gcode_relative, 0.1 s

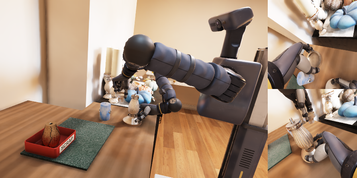R 428 124 28, 53 64 -56, 77 -63 1, 41, tips 18 8 125, 17 85 126, 6 44 67, -10 41 60, -22 40 54. L 544 63 119, 0 0 -100, -86 50 0, 64, tips 15 -5 125, 23 -84 125, 6 -84 125, -10 -42 56, -22 -41 51. Camera 154 874 397, 35 -90 -26, -91 -39 11

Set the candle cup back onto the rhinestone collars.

T1 G91 G1 X0.0 Y0.0 Z0.0 A0.0 B0.0 C0.0 S25.9
T2 G91 G1 X-7.3 Y4.0 Z13.6 A0.1 B-0.1 C4.0 S49.1
